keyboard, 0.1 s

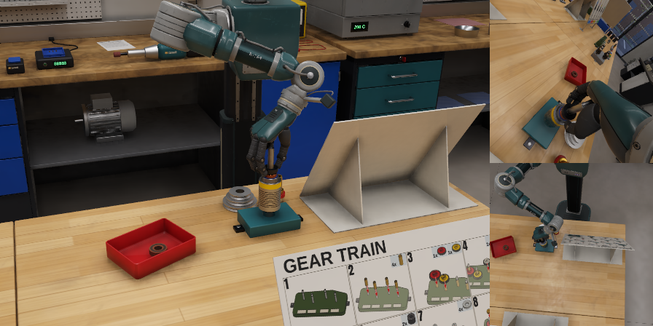R 68 569 1243, 0 100 -1, -84 0 -54, 34, tips 8 23 123, 24 71 125, 6 71 125, -10 43 56, -22 42 51. Base. Camera 1583, 1 41 91, 100 -1 0

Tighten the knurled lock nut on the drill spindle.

> z11 thumb 2 0 0 middle 0 1 0 ring 0 -1 3 little 0 -1 2
